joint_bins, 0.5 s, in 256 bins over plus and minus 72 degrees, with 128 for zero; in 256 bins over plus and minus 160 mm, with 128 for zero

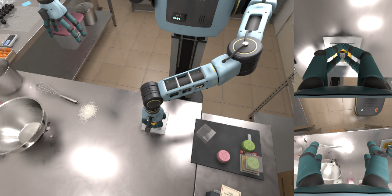R joints 18 116 -5 105 118 -97 -78, 361 -447 1168, 0 0 -100, 0 100 0, 112, tips 19 -66 131, 19 66 131, -19 66 131, -19 -66 131. L joints 85 -1 -103 59 -88 76 -25, 515 -43 897, 0 -1 -100, 8 -100 0, 0, tips 19 7 130, 19 -6 131, -19 -14 130, -19 11 130. Torso joints 728. Base. Camera 788 69 1574, -48 -22 -85, -32 95 -7

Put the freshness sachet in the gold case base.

128 128 128 128 128 128 128 255 128 128 128 128 128 128 128 128 128 128 128 128 127 128 127 127 127 127 128 0 128 128 128 128 128 128 128 128 128 128 128 128 128 128 128 128
